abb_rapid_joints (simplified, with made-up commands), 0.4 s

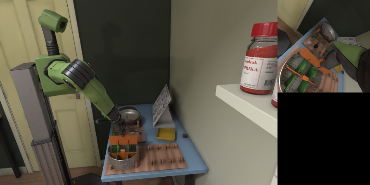R joints -54 110 124 -5 43, 357 -288 162, 22 -14 -96, 33 94 -6, 7, tips 16 38 124, 21 60 124, 4 59 122, -10 40 66. Torso joints 833. Base. Camera 202 -1084 720, 30 89 -35, 94 -34 -5
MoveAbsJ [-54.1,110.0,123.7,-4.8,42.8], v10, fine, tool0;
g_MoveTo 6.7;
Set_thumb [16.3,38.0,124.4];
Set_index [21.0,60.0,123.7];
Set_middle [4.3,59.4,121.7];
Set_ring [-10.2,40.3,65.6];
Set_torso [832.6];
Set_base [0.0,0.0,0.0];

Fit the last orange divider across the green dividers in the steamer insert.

MoveAbsJ [-54.5,109.5,123.5,-4.7,42.3], v150, fine, tool0;
g_MoveTo 0.0;
Set_thumb [17.3,56.4,117.4];
Set_index [20.7,51.6,120.5];
Set_middle [4.3,52.3,118.7];
Set_ring [-10.2,40.3,66.0];
Set_torso [785.5];
Set_base [-0.1,0.0,0.0];
